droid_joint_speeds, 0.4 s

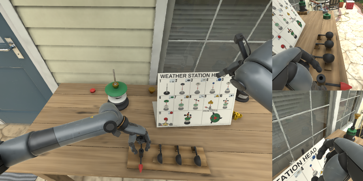R joints 23 68 -13 126 39 -89 115, 595 -324 1082, 46 33 -82, 48 -87 -9, 25, tips 17 18 108, 26 74 109, 6 44 75, -13 40 67. L joints 28 52 -53 125 78 -57 9, 358 5 830, -49 -17 -85, -46 89 9, 18, tips 17 -23 123, 26 -71 125, 6 -44 75, -13 -40 67. Torso joints 644. Base. Head 5 44. Camera 132 6 1403, 72 6 -69, 8 -100 0

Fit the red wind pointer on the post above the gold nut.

[0.00, 0.00, 0.00, 0.00, 0.00, 0.00, 0.00, 0.74, 0.000, 0.000, 0.000, 0.000, 0.000, 0.000, 0.000, 0.000, 0.000, 0.000, 0.000, 0.000, -0.01, -0.01, -0.02, -0.02, -0.02, 0.02, -0.01, 0.81, 0.000, -0.007, 0.000, 0.000, 0.005, 0.000, 0.000, 0.000, 0.000, 0.000, 0.000, 0.000, 0.000, 0.000, 0.000, 0.000, 0.00, 0.00]
